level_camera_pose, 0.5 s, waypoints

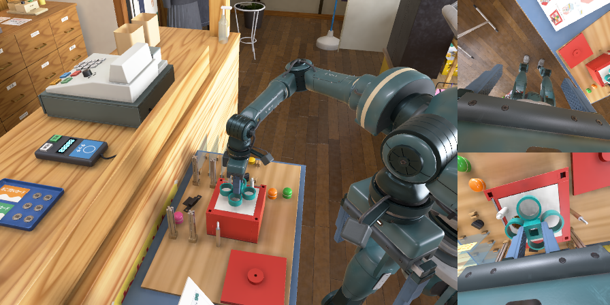R 33 713 766, -1 100 0, -23 0 -97, 28. L 205 428 295, 0 100 0, -42 0 91, 110. Base. Camera 876, 0 61 79, 100 -1 0
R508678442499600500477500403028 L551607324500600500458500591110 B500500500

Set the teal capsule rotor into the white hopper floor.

R508680441500600499478499403000
